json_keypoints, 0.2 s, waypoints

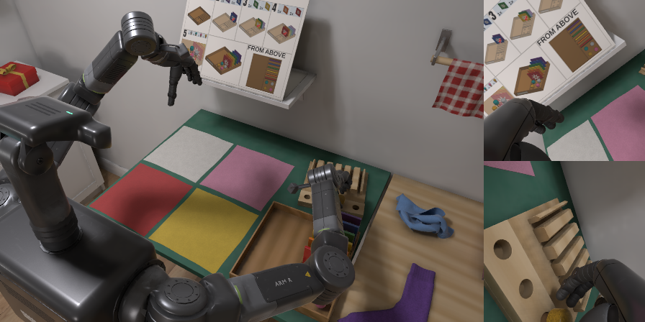R 696 -302 48, 16 -40 -90, 93 38 0, 45, tips 15 17 124, 24 76 125, 6 77 125, -10 40 66, -21 40 60. L 514 117 423, 0 0 -100, -100 0 0, 96, tips 15 12 123, 21 -106 124, 4 -106 125, -13 -107 122, -28 -104 102. Base. Camera -153 -475 956, 63 40 -67, 51 -86 -3
{"right": {"points": [676.6, -253.2, 156.3, 666.4, -313.8, 48.4, 726.2, -289.5, 48.3], "thumb": [15.1, 17.0, 124.2], "index": [24.0, 76.5, 125.4], "middle": [6.4, 76.7, 125.1], "ring": [-9.8, 40.3, 66.3], "little": [-21.0, 39.5, 59.6]}, "left": {"points": [514.1, 116.3, 542.9, 456.0, 116.6, 422.9, 572.0, 116.7, 422.8], "thumb": [15.1, 12.0, 123.1], "index": [21.1, -105.7, 124.2], "middle": [4.0, -106.2, 125.3], "ring": [-12.5, -106.9, 121.5], "little": [-28.1, -104.4, 102.2]}, "base": [0.0, 0.0, 0.000]}

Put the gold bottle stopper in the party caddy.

{"right": {"points": [676.2, -253.7, 155.3, 666.4, -314.2, 47.4, 725.3, -290.2, 47.3], "thumb": [15.1, 18.4, 124.2], "index": [24.0, 75.0, 125.3], "middle": [6.4, 75.2, 125.1], "ring": [-9.8, 40.4, 65.7], "little": [-20.9, 39.7, 59.5]}, "left": {"points": [514.3, 116.1, 542.8, 456.2, 116.5, 422.8, 572.2, 116.5, 422.7]}, "base": [0.1, 0.0, 0.000]}
